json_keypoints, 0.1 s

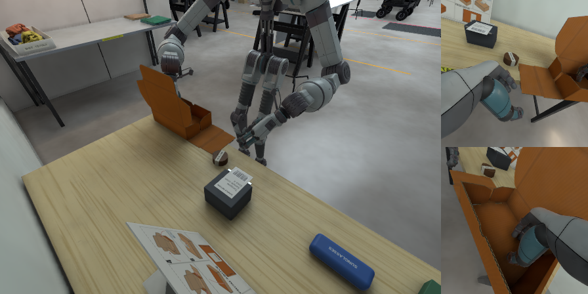R 643 -42 24, 0 -2 -100, 78 63 -1, 44, tips 21 26 153, 30 91 154, 6 90 155. L 527 314 18, 8 -70 -70, -96 -24 13, 56, tips 22 -20 153, 30 -96 155, 5 -96 154. Base. Camera 1155 769 643, -53 -52 -67, -69 73 -2
{"right": {"points": [643.3, -40.5, 143.5, 617.9, -62.7, 23.9, 667.9, -22.1, 23.1], "thumb": [21.0, 25.8, 153.3], "index": [29.8, 90.8, 154.4], "middle": [6.0, 90.5, 154.6]}, "left": {"points": [516.9, 399.0, 102.6, 490.5, 305.2, 23.1, 563.2, 323.7, 13.1], "thumb": [21.7, -19.9, 152.9], "index": [30.0, -96.1, 154.6], "middle": [5.5, -95.8, 154.2]}, "base": [0.0, 0.0, 0.000]}

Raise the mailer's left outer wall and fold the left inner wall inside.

{"right": {"points": [644.5, -38.5, 131.2, 614.8, -65.2, 12.8, 668.5, -21.5, 9.8], "thumb": [20.8, 25.9, 153.3], "index": [30.8, 100.9, 155.6], "middle": [6.0, 91.2, 154.6]}, "left": {"points": [520.5, 389.0, 69.8, 494.5, 293.6, -8.1, 567.5, 312.0, -18.0], "thumb": [21.5, -19.1, 153.0], "index": [29.9, -96.7, 154.6], "middle": [5.5, -95.9, 154.2]}, "base": [0.0, 0.1, 0.000]}
